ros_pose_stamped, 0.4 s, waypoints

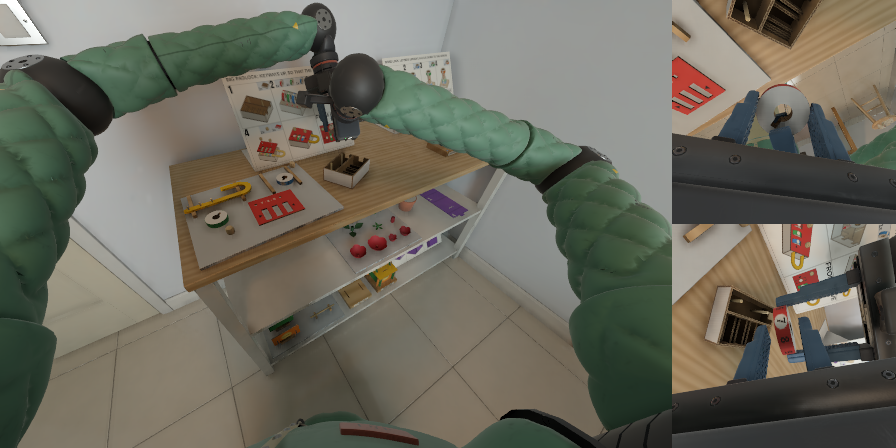R 730 -57 198, 81 9 -59, 58 12 81, 32. L 757 -62 192, -39 -20 -90, -24 -92 30, 53. Base. Camera 145 -8 411, 72 -6 -69, -8 -100 0
right_pose: {position: {x: 0.7300, y: -0.0572, z: 0.1980}, orientation: {x: 0.576, y: 0.679, z: 0.331, w: 0.312}}
right_gripper: {position: 0.0318}
left_pose: {position: {x: 0.7566, y: -0.0622, z: 0.1916}, orientation: {x: 0.963, y: -0.148, z: -0.182, w: 0.130}}
left_gripper: {position: 0.0528}
base: {forward: 0.0000, left: 0.0000, turn_left: 0.000}

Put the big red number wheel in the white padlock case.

right_pose: {position: {x: 0.7300, y: -0.0572, z: 0.1984}, orientation: {x: 0.576, y: 0.679, z: 0.331, w: 0.312}}
right_gripper: {position: 0.0000}
left_pose: {position: {x: 0.7568, y: -0.0621, z: 0.1922}, orientation: {x: 0.963, y: -0.148, z: -0.182, w: 0.130}}
left_gripper: {position: 0.0658}
base: {forward: -0.0002, left: 0.0000, turn_left: 0.001}
